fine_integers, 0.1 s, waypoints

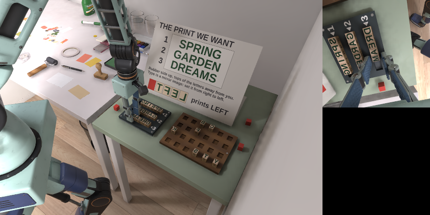R 330 241 41, 0 0 -100, -71 -70 0, 28. Base. Camera 316 -364 673, 14 69 -71, 98 -21 -1
33047,24133,4073,28936,-12156,68,2813,0,0,0

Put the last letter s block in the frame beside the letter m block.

33047,24133,5573,28898,-12133,136,2816,1,-29,-7
